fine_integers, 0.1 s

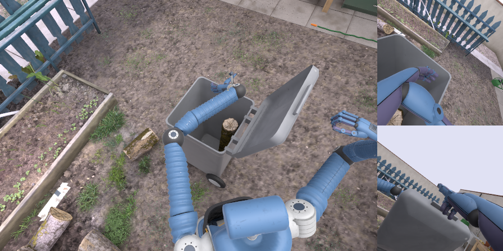R 296 -468 1346, 43 50 -76, 65 41 64, 0, tips 73 110 90, 23 80 120, 5 84 128, -13 77 121. L 954 -230 997, 83 -37 -42, -14 -86 48, 116, tips 15 40 131, 23 -124 134, 6 -124 134, -11 -125 130. Camera 5 183 2305, 46 -7 -88, -26 -96 -6
29602,-46774,134643,12689,24921,10141,0,7264,11040,9013,2252,8007,12022,457,8372,12837,-1302,7743,12147,95355,-22959,99734,22813,1604,12972,11620,1471,4043,13116,2267,-12415,13413,593,-12375,13440,-1088,-12454,12965

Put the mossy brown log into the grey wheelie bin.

done
